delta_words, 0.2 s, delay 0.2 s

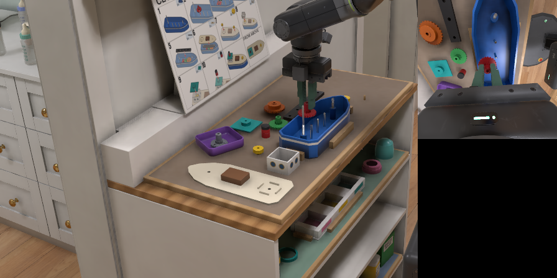R 185 749 1565, 0 100 1, 82 0 -57, 14. Base. Camera 857, -4 47 88, 100 8 0

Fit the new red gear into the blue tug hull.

R right 6 down 9 near 34 tipaway 0 close 14 B500500500
